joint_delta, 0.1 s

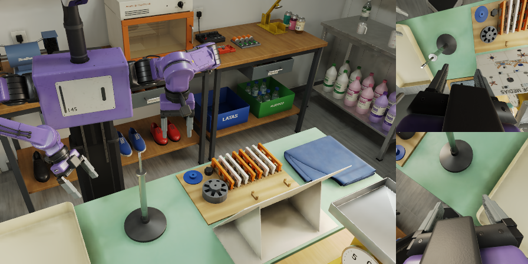R joints 125 46 45 140 50 41 -136, 391 -61 130, 35 44 -83, 78 -62 -1, 94. L joints 126 43 78 83 -15 -134 -103, 520 232 385, 0 -1 -100, 23 97 -1, 62. Torso joints 825. Base. Camera 1311 -13 1006, -74 29 -60, 34 94 3

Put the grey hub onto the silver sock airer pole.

R501500500500500501500500 L551558414534473549721500 B500500500
